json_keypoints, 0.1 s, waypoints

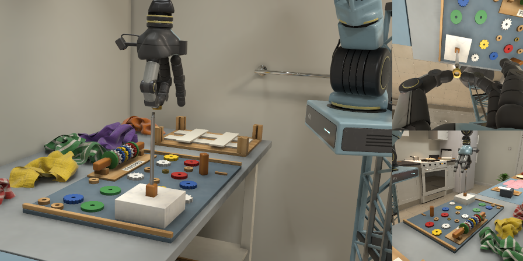R 601 235 1066, 0 0 -100, -22 -98 0, 14, tips 0 -21 158, 30 101 173, 0 16 160, -30 100 174. Camera 495 1294 1243, 1 -98 -22, -100 -2 4
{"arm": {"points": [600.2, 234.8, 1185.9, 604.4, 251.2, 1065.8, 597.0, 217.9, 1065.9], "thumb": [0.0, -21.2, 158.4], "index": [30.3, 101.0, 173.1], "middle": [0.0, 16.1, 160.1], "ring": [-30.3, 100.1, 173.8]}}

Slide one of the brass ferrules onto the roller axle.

{"arm": {"points": [609.8, 232.6, 1182.1, 612.5, 242.3, 1062.1, 608.1, 222.2, 1062.1], "thumb": [0.0, -17.5, 156.7], "index": [30.3, 100.7, 173.3], "middle": [0.0, 12.1, 157.7], "ring": [-30.3, 100.8, 173.2]}}
